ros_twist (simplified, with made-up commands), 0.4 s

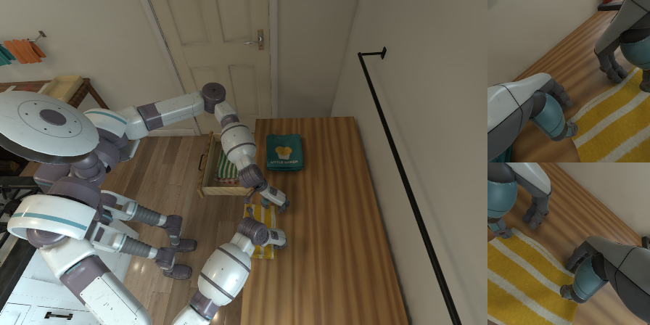R 725 -90 808, -25 -2 -97, 96 12 -25, 39, tips 21 29 153, 30 88 155, 6 88 154. L 742 76 824, -10 1 -100, -99 12 10, 40, tips 21 -28 153, 30 -88 154, 6 -88 154. Base. Camera 764 -411 1886, -14 57 -81, 99 8 -12

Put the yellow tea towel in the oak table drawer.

right_twist: {linear: {x: -0.021, y: 0.001, z: 0.001}, angular: {x: 0.00, y: 0.00, z: 0.00}}
right_gripper: {position: 0.039}
right_thumb: {thumb_x: 0.000, thumb_y: 0.000, thumb_z: 0.000}
right_index: {index_x: 0.000, index_y: 0.000, index_z: 0.000}
right_middle: {middle_x: 0.000, middle_y: 0.000, middle_z: 0.000}
left_twist: {linear: {x: 0.000, y: 0.000, z: 0.000}, angular: {x: 0.00, y: 0.00, z: 0.00}}
left_gripper: {position: 0.040}
left_thumb: {thumb_x: 0.000, thumb_y: 0.000, thumb_z: 0.000}
left_index: {index_x: 0.000, index_y: 0.000, index_z: 0.000}
left_middle: {middle_x: 0.000, middle_y: 0.000, middle_z: 0.000}
cmd_vel: {linear: {x: 0.000, y: 0.000}, angular: {z: 0.000}}
